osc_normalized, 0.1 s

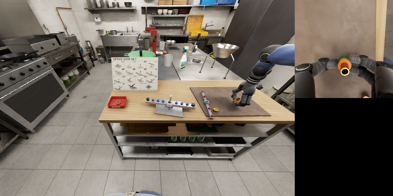R 768 -602 890, 0 1 -100, -100 7 0, 24, tips 0 -25 158, 15 21 160, -15 22 160. Base. Camera 140 2 1410, 75 9 -65, 12 -99 -1

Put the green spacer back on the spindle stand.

[-0.006, 0.035, 0.112, 0.000, 0.000, 0.000, 0.88, 0.000, 0.000, 0.000, 0.000, 0.000, 0.000, 0.000, 0.000, 0.000, 0.000, 0.000, 0.000]
